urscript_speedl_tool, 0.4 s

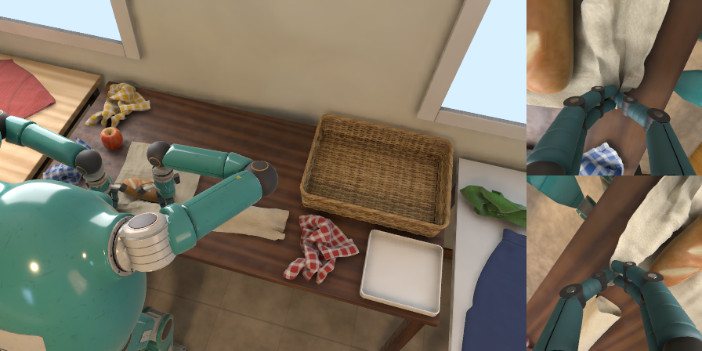R -278 1217 742, -4 99 -14, -49 10 87, 0, tips 0 -8 146, 12 3 147, -12 4 148. L -481 1273 784, 1 100 -1, -16 0 -99, 0, tips 0 8 145, 12 -4 147, -12 -4 146. Base. Camera 2050, 1 81 58, 100 -2 0

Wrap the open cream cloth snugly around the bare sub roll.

speedl(in_tool([0.000, 0.000, 0.000, 0.00, 0.00, 0.00]), a=5) # right
rq_move(255) # right
set_thumb([0.000, 0.000, 0.000]) # right
set_index([0.000, 0.000, 0.000]) # right
set_middle([0.000, 0.000, 0.000]) # right
speedl(in_tool([-0.004, 0.000, -0.032, -0.07, 0.00, 0.05]), a=5) # left
rq_move(255) # left
set_thumb([0.000, 0.000, 0.000]) # left
set_index([0.000, 0.000, 0.000]) # left
set_middle([0.000, 0.000, 0.000]) # left
set_base([0.000, 0.000, 0.000])
